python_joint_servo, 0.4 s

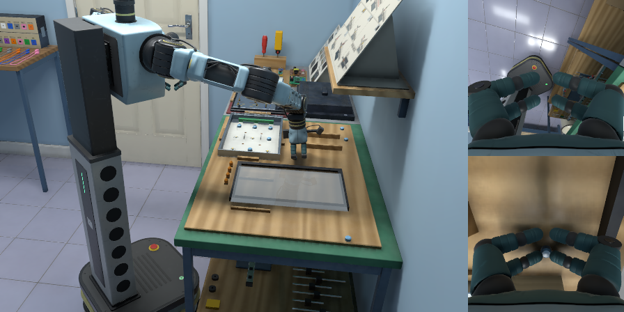R joints 75 56 -104 80 -103 60 -14, 517 -375 12, 10 -10 -99, -71 -71 0, 7, tips 19 -11 109, 19 12 109, -19 13 109, -19 -13 109. L joints 81 77 -98 125 -102 77 19, 372 289 113, 0 0 -100, 86 -51 0, 15, tips 19 16 109, 19 -15 109, -19 -15 109, -19 16 109. Torso joints 735. Base. Camera -547 -1335 777, 54 69 -47, 79 -61 2
right.servo_j([1.311, 0.977, -1.813, 1.403, -1.806, 1.053, -0.245])
right.gripper.move(0.007)
right.move_thumb(0.019, -0.011, 0.109)
right.move_index(0.019, 0.012, 0.109)
right.move_middle(-0.019, 0.013, 0.109)
right.move_ring(-0.019, -0.013, 0.109)
left.servo_j([1.407, 1.343, -1.705, 2.186, -1.777, 1.352, 0.329])
left.gripper.move(0.015)
left.move_thumb(0.019, 0.016, 0.109)
left.move_index(0.019, -0.015, 0.109)
left.move_middle(-0.019, -0.015, 0.109)
left.move_ring(-0.019, 0.016, 0.109)
torso.move(0.735)
base.move(0.000, 0.000, 0.000)

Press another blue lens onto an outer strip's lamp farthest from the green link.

right.servo_j([1.311, 0.974, -1.813, 1.398, -1.805, 1.053, -0.247])
right.gripper.move(0.001)
right.move_thumb(0.019, -0.006, 0.108)
right.move_index(0.019, 0.007, 0.108)
right.move_middle(-0.019, 0.012, 0.109)
left.move_middle(-0.019, -0.016, 0.109)
